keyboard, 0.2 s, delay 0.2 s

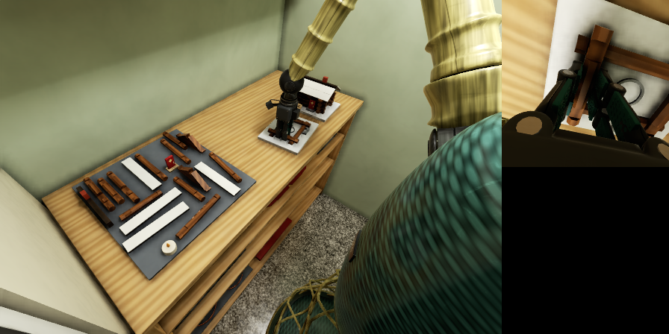R 152 600 768, 0 100 0, 54 0 84, 19. Base. Camera 639, 2 73 69, 100 -3 0

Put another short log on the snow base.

> d1 z15
